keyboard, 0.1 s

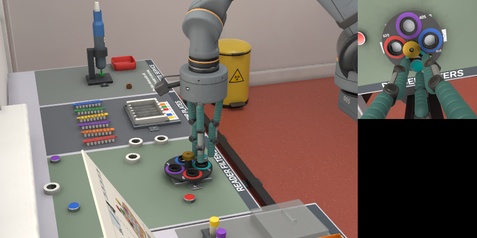R 50 591 1057, 0 100 -1, -73 1 68, 24. Camera 643, 0 43 90, 100 0 0

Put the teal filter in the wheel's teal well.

> a1 f3 x4
